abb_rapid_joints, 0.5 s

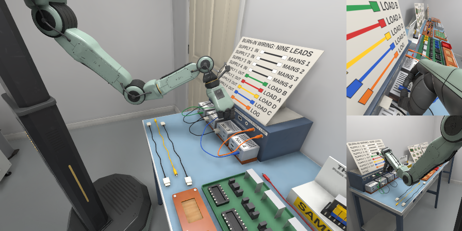R joints 53 35 82 -19 -94 74, 466 -579 113, 36 0 -93, -55 -81 -21, 0, tips 22 43 128, 25 66 131, 8 55 74, -14 53 66. Torso joints 671. Base. Camera -209 -826 547, 64 55 -53, 63 -77 -4
MoveAbsJ [52.8,35.3,81.7,-19.0,-94.2,73.6], vmax, fine, tool0;
g_MoveTo 0.0;
Set_thumb [22.3,42.7,128.3];
Set_index [24.7,66.0,130.7];
Set_middle [8.2,55.0,73.7];
Set_ring [-13.6,52.8,66.1];
Set_torso [670.8];
Set_base [0.0,0.0,0.0];

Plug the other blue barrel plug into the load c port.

MoveAbsJ [52.1,38.3,75.9,-19.8,-92.8,75.0], vmax, fine, tool0;
Set_thumb [23.5,52.3,123.7];
Set_index [26.7,55.8,123.7];
Set_middle [8.2,54.2,74.4];
Set_ring [-13.6,51.8,66.1];
Set_base [0.1,0.0,0.0];
